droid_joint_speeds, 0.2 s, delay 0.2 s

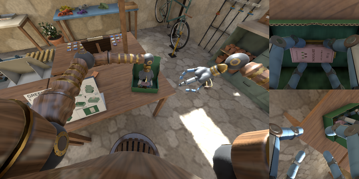R joints 84 83 -91 120 103 -70 2, 566 -334 999, 12 48 -87, 84 42 35, 80, tips 0 -50 179, 50 0 179, 0 50 179, -49 0 179. L joints 19 80 -100 91 80 -80 30, 663 -39 843, 0 0 -100, -72 70 0, 68, tips 0 44 178, 43 1 178, -2 -44 178, -44 -2 177. Torso joints 309. Base. Camera 108 4 1542, 56 6 -83, 10 -99 0

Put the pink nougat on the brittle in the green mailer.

[0.00, 0.00, 0.00, 0.00, 0.00, 0.00, 0.00, 0.59, 0.000, 0.000, 0.000, 0.000, 0.000, 0.000, 0.000, 0.000, 0.000, 0.000, 0.000, 0.000, 0.00, 0.00, 0.00, 0.00, 0.00, 0.00, 0.00, 0.65, 0.003, 0.035, 0.008, 0.042, 0.028, 0.012, -0.017, -0.039, 0.011, -0.044, -0.018, 0.011, 0.000, 0.000, 0.000, 0.00]
